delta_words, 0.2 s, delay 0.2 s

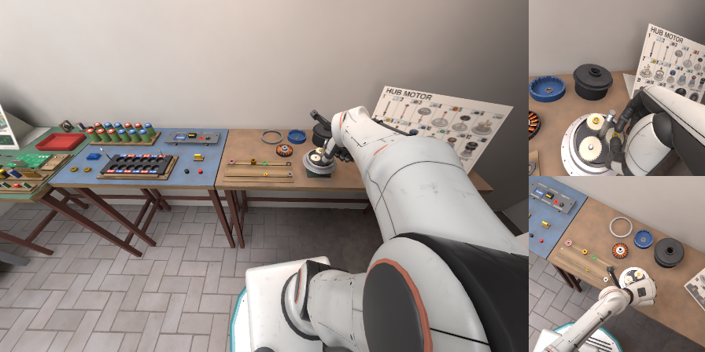R 263 492 525, -17 97 19, 77 1 64, 2, tips 24 48 155, 26 81 157, 9 62 105, -14 57 94, -31 55 84. Base. Head -9 49. Camera 1415, 0 75 66, 100 0 0

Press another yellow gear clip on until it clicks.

R right 0 close 2t501505499i501497498m500500496r500500497l501501497 B500500500
